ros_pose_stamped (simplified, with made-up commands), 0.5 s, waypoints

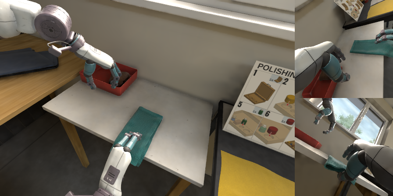R 572 -46 17, 84 -3 -54, 54 0 84, 65, tips 21 15 153, 30 101 155, 6 100 154. L 703 160 142, 0 1 -100, -67 74 1, 58, tips 21 -18 154, 30 -97 154, 6 -97 155. Base. Camera 335 -158 514, 70 23 -68, 40 -91 11
right_pose: {position: {x: 0.5721, y: -0.0464, z: 0.0173}, orientation: {x: 0.626, y: 0.615, z: 0.332, w: 0.347}}
right_gripper: {position: 0.0648}
right_thumb: {thumb_x: 0.0213, thumb_y: 0.0153, thumb_z: 0.1533}
right_index: {index_x: 0.0300, index_y: 0.1013, index_z: 0.1549}
right_middle: {middle_x: 0.0061, middle_y: 0.0996, middle_z: 0.1543}
left_pose: {position: {x: 0.7028, y: 0.1597, z: 0.1415}, orientation: {x: 0.358, y: -0.934, z: -0.003, w: 0.001}}
left_gripper: {position: 0.0581}
left_thumb: {thumb_x: 0.0213, thumb_y: -0.0185, thumb_z: 0.1535}
left_index: {index_x: 0.0303, index_y: -0.0969, index_z: 0.1542}
left_middle: {middle_x: 0.0058, middle_y: -0.0971, middle_z: 0.1548}
base: {forward: 0.0000, left: 0.0000, turn_left: 0.000}

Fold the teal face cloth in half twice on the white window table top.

right_pose: {position: {x: 0.5681, y: -0.0462, z: 0.0203}, orientation: {x: 0.628, y: 0.616, z: 0.330, w: 0.342}}
right_gripper: {position: 0.0481}
right_thumb: {thumb_x: 0.0214, thumb_y: 0.0228, thumb_z: 0.1533}
right_index: {index_x: 0.0300, index_y: 0.0906, index_z: 0.1549}
right_middle: {middle_x: 0.0062, middle_y: 0.0898, middle_z: 0.1543}
left_pose: {position: {x: 0.7027, y: 0.1598, z: 0.1419}, orientation: {x: 0.358, y: -0.934, z: -0.003, w: 0.001}}
left_gripper: {position: 0.0586}
left_thumb: {thumb_x: 0.0213, thumb_y: -0.0184, thumb_z: 0.1536}
left_index: {index_x: 0.0303, index_y: -0.0970, index_z: 0.1542}
left_middle: {middle_x: 0.0057, middle_y: -0.0970, middle_z: 0.1548}
base: {forward: 0.0001, left: 0.0000, turn_left: 0.000}
